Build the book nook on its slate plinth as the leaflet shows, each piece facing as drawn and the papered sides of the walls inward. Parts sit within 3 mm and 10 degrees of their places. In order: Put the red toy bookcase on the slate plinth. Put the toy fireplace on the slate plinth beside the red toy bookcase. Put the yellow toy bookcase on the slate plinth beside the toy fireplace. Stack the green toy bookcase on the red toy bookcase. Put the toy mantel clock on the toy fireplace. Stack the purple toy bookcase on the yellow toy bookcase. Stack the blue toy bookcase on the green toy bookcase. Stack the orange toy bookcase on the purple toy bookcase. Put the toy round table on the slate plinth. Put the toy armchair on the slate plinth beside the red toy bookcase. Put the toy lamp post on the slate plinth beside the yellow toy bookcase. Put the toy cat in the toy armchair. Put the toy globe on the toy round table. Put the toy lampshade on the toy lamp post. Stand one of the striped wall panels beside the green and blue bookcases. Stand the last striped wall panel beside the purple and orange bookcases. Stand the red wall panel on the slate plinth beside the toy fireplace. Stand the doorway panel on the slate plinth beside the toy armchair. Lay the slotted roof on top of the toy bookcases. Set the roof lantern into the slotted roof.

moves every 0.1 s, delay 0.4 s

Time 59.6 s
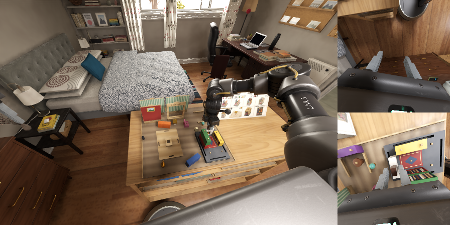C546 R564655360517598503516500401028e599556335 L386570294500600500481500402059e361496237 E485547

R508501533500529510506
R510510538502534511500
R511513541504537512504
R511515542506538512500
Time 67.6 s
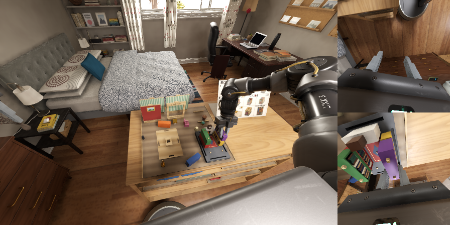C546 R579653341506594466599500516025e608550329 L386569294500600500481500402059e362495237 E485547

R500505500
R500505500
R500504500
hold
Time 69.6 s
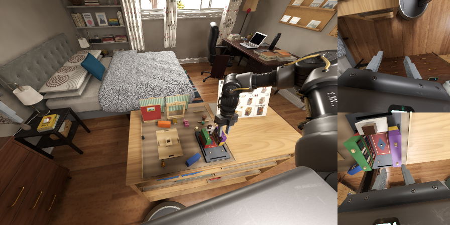C546 R575644338510595471595500531040e609544328 L386569294500600500481500402059e362495237 E485547

R469495481503462506500e477491510
R469509481502461506500
R469521481502461507500
R468532481501461507500
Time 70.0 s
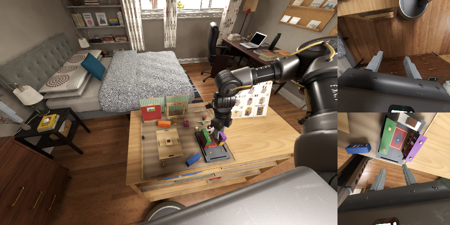C546 R563635331517597485568499573046e603537331 L386569294500600500481500402059e362495237 E485547

R469537482500462507500
R469540482499463507500e473537512
R472538483499465507500e479537508
R477534486499471506500
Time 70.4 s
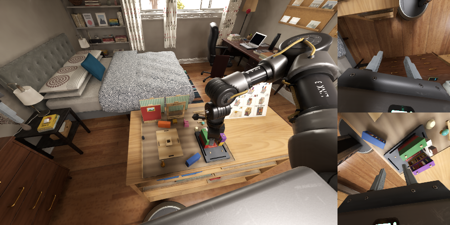C546 R549639323512599499513500599046e589541338 L386570294500600500481500402059e362495237 E485547

R483529489498478504500
R489520494499487502500
R495512497499494501500
hold
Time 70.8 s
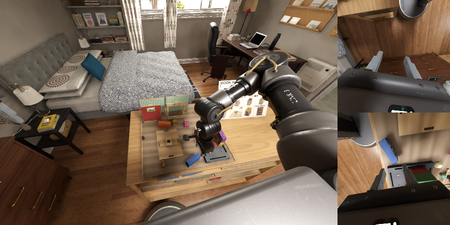C546 R538653317504600502468500595046e581553341 L386570294500600500481500402059e362495237 E485547

R500501500
hold
hold
R500503500
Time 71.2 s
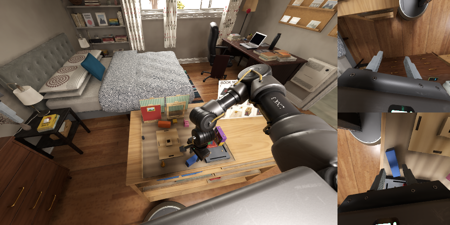C546 R533662314500600500448500585046e578562342 L386569294500600500481500402059e362495237 E485547

R500508500500499500500
R500514500500498500500
R499518500
R500521499500499500500
R500521500
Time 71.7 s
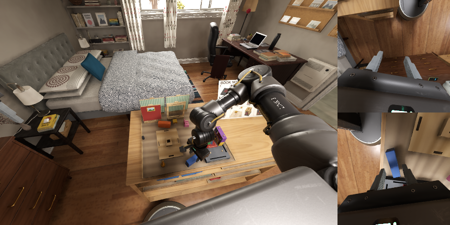C546 R533662314500600500448500585046e578562342 L386569294500600500481500402059e362495237 E485547

R500516500
R500511500
R500505500
hold
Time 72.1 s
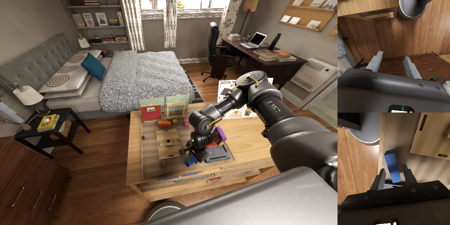C546 R533669314500600500446500584046e578568341 L386569294500600500481500402059e362495237 E485547

hold
R500500500500500501460
R500500500500500500460
R501500499500500500460
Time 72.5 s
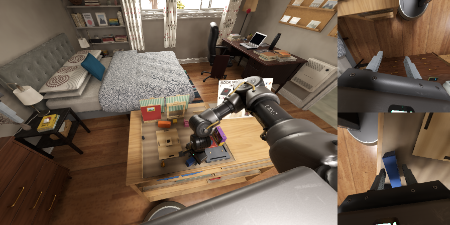C546 R533674314500600500446500584046e578573340 L386569294500600500481500402059e362495237 E485547

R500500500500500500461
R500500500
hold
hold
